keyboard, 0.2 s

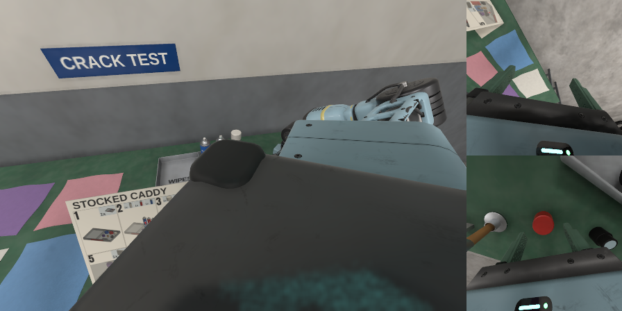R 221 571 540, 0 100 1, -80 -1 59, 74. L -575 182 -98, 0 100 0, -45 0 -89, 110. Base. Head -63 41. Camera 645, 0 66 75, 100 0 0

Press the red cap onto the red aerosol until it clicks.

R> d1 f24 s2
